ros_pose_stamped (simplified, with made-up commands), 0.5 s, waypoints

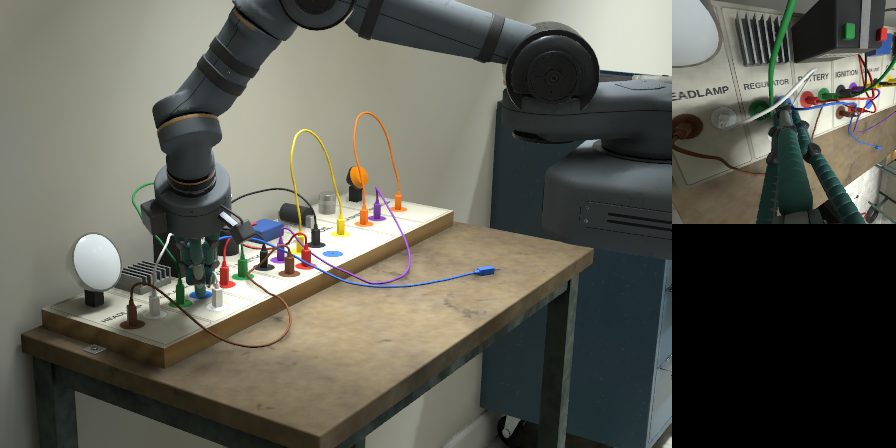R 651 146 57, 24 -41 -88, 48 -74 48, 14. Base. Camera -176 1340 585, 43 -85 -29, -89 -46 1
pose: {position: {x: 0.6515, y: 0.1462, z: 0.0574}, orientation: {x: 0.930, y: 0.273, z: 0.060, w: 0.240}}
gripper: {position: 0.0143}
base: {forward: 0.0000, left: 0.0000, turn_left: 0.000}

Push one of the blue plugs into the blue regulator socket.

pose: {position: {x: 0.6511, y: 0.1464, z: 0.0580}, orientation: {x: 0.931, y: 0.275, z: 0.052, w: 0.234}}
gripper: {position: 0.0296}
